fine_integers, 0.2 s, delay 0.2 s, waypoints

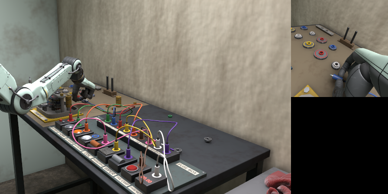R 810 43 23, 8 29 -95, 97 -23 1, 0, tips 23 41 128, 25 67 130, 8 54 75, -13 52 67. Base. Camera -471 -829 476, 89 36 -27, 38 -93 2
81015,4322,2344,-22983,-18293,-3605,0,2270,4137,12817,2471,6682,13013,787,5363,7548,-1342,5199,6731,0,0,0

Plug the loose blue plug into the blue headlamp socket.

80515,3075,6010,-23100,-19394,-3180,0,2407,4784,12519,2637,6063,12669,789,5329,7565,-1339,5126,6762,1,0,1
